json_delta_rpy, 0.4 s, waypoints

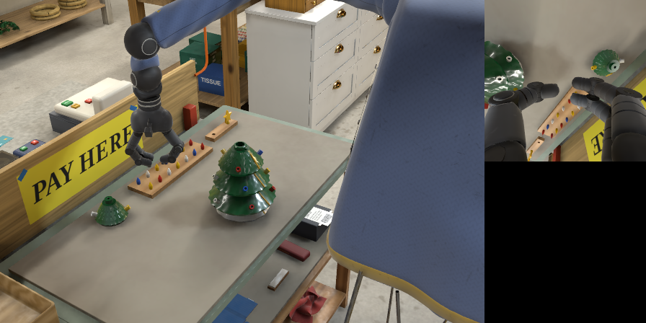R 809 -123 188, 2 0 -100, 86 50 1, 19, tips 0 -22 159, 15 20 160, -15 20 160. Base. Camera -152 899 1070, 46 -70 -54, -85 -53 -3

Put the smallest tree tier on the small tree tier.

{"arm": {"position": {"x": 83.9, "y": 66.3, "z": -40.6}, "rotation": {"roll": 1.2, "pitch": -1.8, "yaw": -28.2}, "thumb": {"thumb_x": 0.0, "thumb_y": 0.1, "thumb_z": 0.0}, "index": {"index_x": 0.0, "index_y": 0.3, "index_z": 0.3}, "middle": {"middle_x": 0.0, "middle_y": 0.2, "middle_z": 0.1}}, "base": {"forward": 0.3, "left": 0.7, "turn_left": 0.0}}
